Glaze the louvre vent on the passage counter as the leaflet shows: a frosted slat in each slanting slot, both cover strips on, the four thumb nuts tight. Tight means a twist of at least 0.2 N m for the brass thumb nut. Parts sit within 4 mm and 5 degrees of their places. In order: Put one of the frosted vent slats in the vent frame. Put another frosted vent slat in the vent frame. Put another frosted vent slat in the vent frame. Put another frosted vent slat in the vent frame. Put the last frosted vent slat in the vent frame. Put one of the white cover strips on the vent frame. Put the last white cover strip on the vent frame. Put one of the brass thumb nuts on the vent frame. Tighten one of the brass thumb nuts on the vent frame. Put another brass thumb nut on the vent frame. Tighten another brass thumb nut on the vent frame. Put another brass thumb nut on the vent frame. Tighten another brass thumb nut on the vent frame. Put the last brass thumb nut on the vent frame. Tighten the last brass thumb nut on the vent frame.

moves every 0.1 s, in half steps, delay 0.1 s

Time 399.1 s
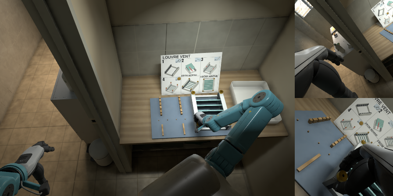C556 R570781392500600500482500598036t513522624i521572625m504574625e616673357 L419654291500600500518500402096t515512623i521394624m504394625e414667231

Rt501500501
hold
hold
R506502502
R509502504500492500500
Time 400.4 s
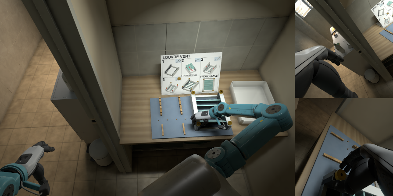C556 R572781392500600501402499519032t515524624i521571625m504571625e628685348 L419654291500600500518500402096t515512623i521394624m504394625e414667231

Rt501511498i500494499m500497500
Rt501510498i500494499
R500500500t500495501i500501501m500500501
Rt500493501i500504501
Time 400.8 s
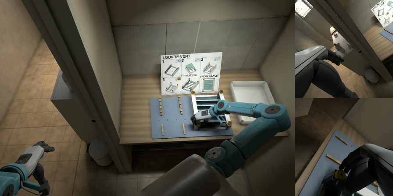C556 R572781392500600500401499517024t515529624i521566624m504569625e628686348 L419654291500600500518500402096t515512623i521394624m504394625e414667231

R499500502t500492501
Rt500497500
Rt500506500i500495500m500495500
Rt500506500i500495500m500494500
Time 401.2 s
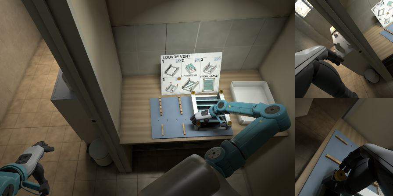C556 R572781392499600500401499517032t515523624i521569625m504569626e628686348 L419654291500600500518500402096t515512623i521394624m504394625e414667231

Rt500506500i500495500
Rt500505500i500495500m500494500
Rt500500499i500495500m500494500
Ri500500499m500494500
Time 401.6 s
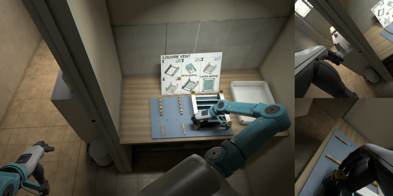C556 R572781393499600500401499517021t515528625i521564626m504563626e628686348 L419654291500600500518500402096t515512623i521394624m504394625e414667231

Rt501512497i500493498m500497498
Rt503526492i499485495m500493496
Rt503532488i499480493m500491495
Rt503526491i499483494m500492496
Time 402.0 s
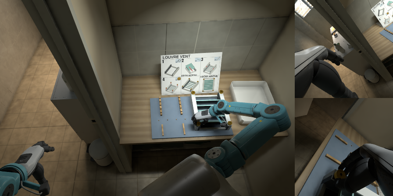C556 R572781393499600500401499517017t515530624i521564625m504561625e628686348 L419654291500600500518500402096t515512623i521394624m504394625e414667231

R500500500498516499500t503526490i499481493m501491496
R500500500498554499500t504527490
R501500498500588500500t504528489
R500498500502600501500t507529488i498480492m500491496
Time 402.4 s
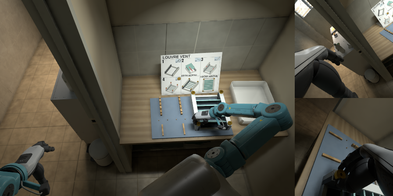C556 R572781392500600500413500550017t510531624i522562625m505562625e626679348 L419654291500600500518500402096t515512623i521394624m504394625e414667231

R499498502500598500500t510533486i498478491m500488495
R501500506500602500500t512535484m500485493e454470538
R505500506501604498500t512529489i498484494m500487495
R508500503501572496500t508511498i499496498m501495498
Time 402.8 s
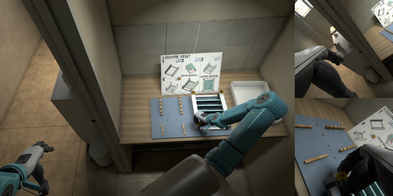C556 R571781392498600500469499595013t502532622i523558624m503563626e617672356 L419654291500600500518500402096t515512623i521394624m504394625e414667231

R509500501500530497500t506498501i499503500m501500500
Rt506496501i499502500m501502500
Rt505496501i499501500m500503500
Rt503497501i499500500m500503500
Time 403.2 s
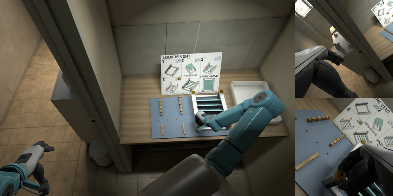C556 R572781392500600500482500598021t507529623i522565625m504565626e616673357 L419654291500600500518500402096t515512623i521394624m504394625e414667231

R500500500t501495500i500503499m500505499
Rt504493501i499506500m500506500
Rt505495501i499507500m500504500
Rt505497501i499505500
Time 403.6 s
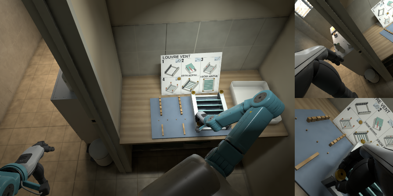C556 R572781392500600500482500598033t511523624i522570625m504571626e616673357 L419654291500600500518500402096t515512623i521394624m504394625e414667231

Rt504499500i500501500
hold
Ri500499500
Rt501500500
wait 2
Re513510492
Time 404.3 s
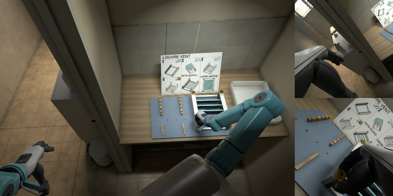C556 R572781392500600500482500598034t515522624i521571625m504571626e616673357 L419654291500600500518500402096t515512623i521394624m504394625e414667231

Re524520483
Re529526479
Re529526479
Re529528479
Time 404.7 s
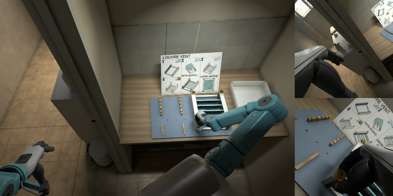C556 R572781392500600500482500598034t515522624i521571625m504571626e622678352 L419654291500600500518500402096t515512623i521394624m504394625e414667231

Re527528479
Re524528480
Re524526480
Re521530480
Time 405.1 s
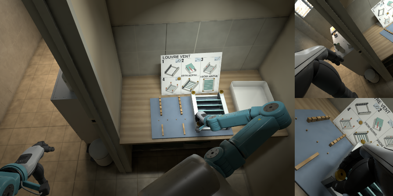C556 R572781392500600500482500598034t515522624i521571625m504571626e627684348 L419654291500600500518500402096t515512623i521394624m504394625e414667231

Re522530479
Re519532479
Re517532480
Re518534478
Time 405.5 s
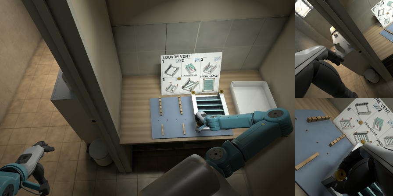C556 R572781392500600500482500598034t515522624i521571625m504571626e631690344 L419654291500600500518500402096t515512623i521394624m504394625e414667231

Re516538477
Re513540478
Re516538474
Re514542473
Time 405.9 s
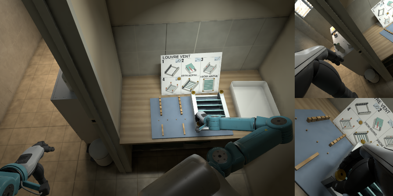C556 R572781392500600500482500598034t515522624i521571625m504571626e635698339 L419654291500600500518500402096t515512623i521394624m504394625e414667231

Re513548470
Re512552469
Re508552471
Re502558470
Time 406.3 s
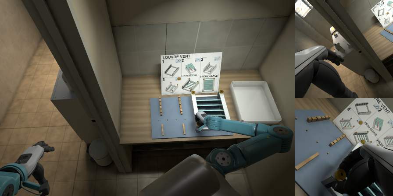C556 R572781392500600500482500598034t515522624i521571625m504571626e637709333 L419654291500600500518500402096t515512623i521394624m504394625e414667231

Re502562465
Re497564466
R502500501e490570466
Re485572465
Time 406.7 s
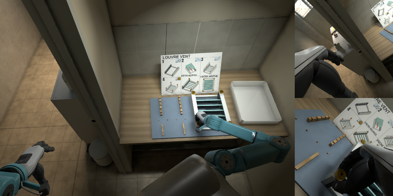C556 R572781392500600500482500598034t515522624i521571625m504571626e636723325 L419654291500600500518500402096t515512623i521394624m504394625e414667231

Re478576465
Re471580465
Re474560474
R498500499
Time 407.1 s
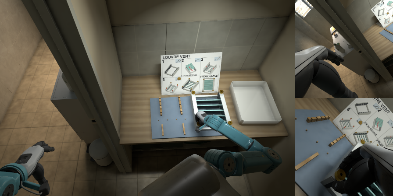C556 R572781392500600500482500598034t515522624i521571625m504571626e630738319 L419654291500600500518500402096t515512623i521394624m504394625e414667231

hold
hold
hold
R499500504
R497500508 B498502498
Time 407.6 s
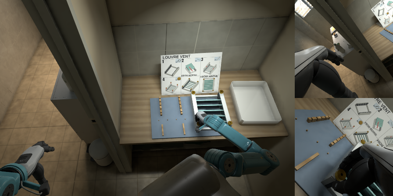C556 R572781393500600500482500598034t515522624i521571625m504571626e630739319 L419654291500600500518500402096t515512623i521394624m504394625e414667231

R495500514500498500500 B497505496
R492498519 B496507494
R488498524500496500500 B495509492
R487500530500496500500e492502529 B494511491
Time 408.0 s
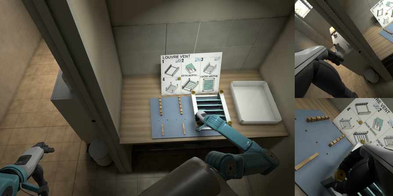C556 R572781393500600500482500598034t515522624i521571625m504571626e630738319 L419654290500600500516500401096t515512623i521394624m504394625e413667230

R487500532502496501500 B493512490
R486500534502496501500 B492512490
R486500534500496500500 B492512490
R485500536500496500500 B493513490
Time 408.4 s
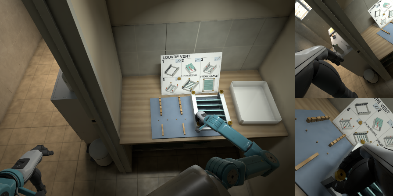C556 R572781392499600500482500598034t515522624i521571625m504571626e629737317 L419654287500600500513500401096t515512623i521394624m504394625e411667227

R484500533501496498500e490496535 B493512490
R487500530501496498500e491496530 B494511490
R489500526500496500500e491496528 B494510491
R491500523 B495508493
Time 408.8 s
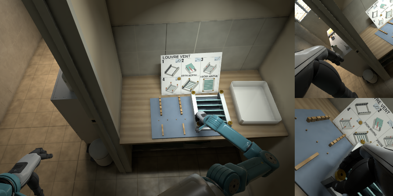C556 R572781392500600500482500598034t515522624i521571625m504571626e628736316 L418654285500600500511500401096t515512623i521394624m504394625e409667226

R493500517502498501500 B496506495
R496500512 B498504497
R498500506
hold
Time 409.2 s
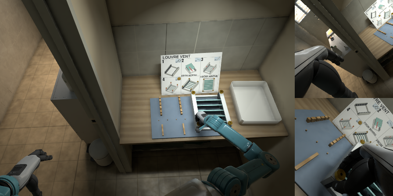C556 R572781392500600501482499598034t515522624i521571625m504571626e627735315 L418654284500600500509500400096t515512623i521394624m504394625e408667225

hold
hold
R500500500
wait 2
R501474498e510472510
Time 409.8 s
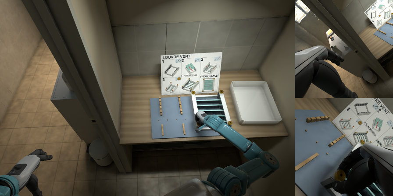C556 R572781393500600501482499598034t515522624i521571625m504571626e627735315 L418654284500600500509500400096t515512623i521394624m504394625e408667225

R502446497498500499500t500499500i500501500m500501499e520446517
R502430490e520440514
R501426481t500497500i500503500m500503500e518452503
R500430458t500491500i500508500m500508500
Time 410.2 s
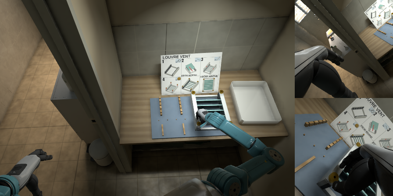C556 R572769391500600500482500598036t515522624i521572625m504572625e631724317 L418654284500600500509500400096t515512623i521394624m504394625e408667225

R501440442t500497500i500503500m500503500
R503456443t500493500i500506500m500507500
R503470458t500490500i500509500m500509500
R502486477t500488500i500512500m500512500
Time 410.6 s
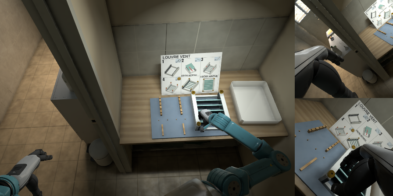C556 R572758381500600500482500598048t515515624i521578625m504579625e633725311 L418654284500600500509500400096t515512623i521394624m504394625e408667225

hold
hold
R500500500
hold
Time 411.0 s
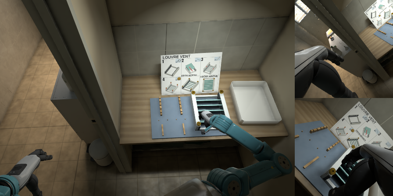C556 R572757379500600500482500598069t515505624i521589625m504589625e633725311 L418654284500600500509500400096t515512623i521394624m504394625e408667225

hold
hold
hold
hold
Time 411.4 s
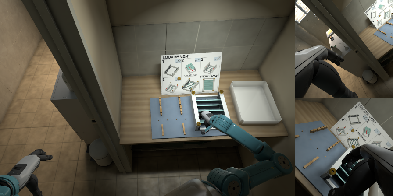C556 R572757379500600500482500598070t515505624i521589625m504589625e633725311 L418654284500600500509500400096t515512623i521394624m504394625e408667225

hold
hold
hold
hold
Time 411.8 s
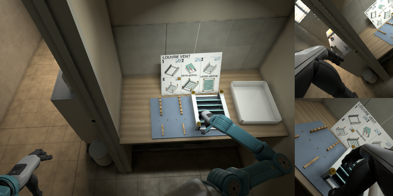C556 R572757379500600500482500598070t515505624i521589625m504589625e633725311 L418654284500600500509500400096t515512623i521394624m504394625e408667225

done
